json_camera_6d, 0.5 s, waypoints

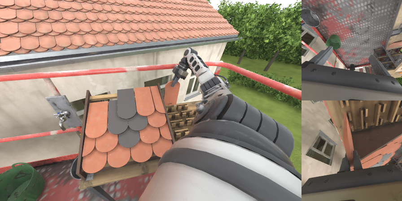R 150 -111 697, -40 76 51, 20 62 -76, 10. L -515 291 -70, -38 75 54, -27 47 -84, 110. Base. Head -53 37. Camera 591, 0 -80 -61
{"right": {"position": [0.150, -0.111, 0.697], "rotation": [0.895, 0.200, 0.399, 0.200, 0.620, -0.759], "gripper": 0.010}, "left": {"position": [-0.515, 0.291, -0.070], "rotation": [0.886, 0.464, -0.024, -0.269, 0.470, -0.841], "gripper": 0.110}, "base": [0.000, 0.000, 0.000], "head": [-0.929, 0.651]}

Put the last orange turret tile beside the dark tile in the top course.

{"right": {"position": [0.146, -0.205, 0.602], "rotation": [0.902, 0.127, 0.413, 0.094, 0.875, -0.475], "gripper": 0.000}, "left": {"position": [-0.515, 0.292, -0.070], "rotation": [0.885, 0.464, -0.024, -0.269, 0.471, -0.840], "gripper": 0.110}, "base": [0.000, 0.000, 0.000], "head": [-0.926, 0.651]}
